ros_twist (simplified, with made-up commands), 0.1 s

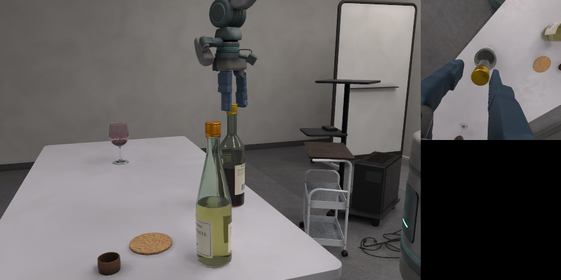R 628 -196 295, 0 0 -100, 28 96 0, 51. Camera 195 731 417, 46 -87 -21, -89 -46 -1

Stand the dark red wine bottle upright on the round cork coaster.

twist: {linear: {x: -0.006, y: -0.006, z: -0.040}, angular: {x: 0.00, y: 0.00, z: 0.00}}
gripper: {position: 0.051}
